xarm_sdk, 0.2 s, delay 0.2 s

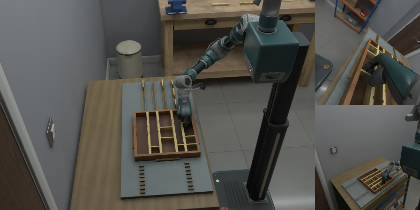R 361 -44 871, -2 5 -100, 5 100 5, 9, tips 15 34 125, 24 58 126, 6 58 125, -10 42 57, -22 41 51. Base. Camera 574 1251 2147, -3 -75 -66, -100 6 -2
arm.set_servo_cartesian([361.2, -44.0, 871.5, 177.0, -1.6, 177.1])
arm.set_gripper_position(79)
arm.move_thumb(14.7, 34.0, 124.7)
arm.move_index(24.2, 57.5, 125.8)
arm.move_middle(6.2, 58.4, 125.4)
arm.move_ring(-10.2, 41.6, 56.6)
arm.move_little(-21.9, 41.1, 50.9)
base.move(0.0, 0.0, 0.0)

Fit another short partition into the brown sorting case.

arm.set_servo_cartesian([361.9, -45.9, 893.2, 176.9, -1.6, 176.6])
arm.set_gripper_position(197)
arm.move_thumb(14.7, 28.2, 124.7)
arm.move_index(24.2, 65.9, 125.8)
arm.move_middle(6.2, 65.0, 125.5)
arm.move_ring(-10.1, 40.1, 62.6)
arm.move_little(-20.9, 39.1, 55.9)
